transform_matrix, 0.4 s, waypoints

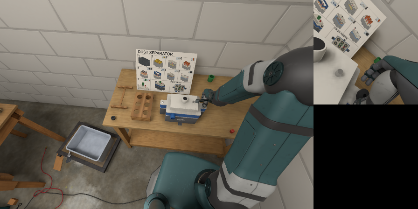R 514 79 151, 0 0 -100, 99 15 0, 41, tips 10 14 125, 21 70 125, 4 70 125. Base. Head 21 58. Camera 2 196 826, 49 19 -85, 35 -94 0
matrix: -0.145 0.989 0.000 0.514 0.989 0.145 -0.003 0.079 -0.003 -0.001 -1.000 0.151; gripper: 0.041; thumb: 0.010 0.014 0.125; index: 0.021 0.070 0.125; middle: 0.004 0.070 0.125
base: 0.000 0.000 0.000
head: 0.360 1.017

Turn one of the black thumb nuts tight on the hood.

matrix: -0.163 0.987 0.000 0.482 0.987 0.163 -0.003 0.087 -0.003 -0.001 -1.000 0.151; gripper: 0.029; thumb: 0.016 0.025 0.124; middle: 0.004 0.071 0.126
base: 0.000 0.000 0.001
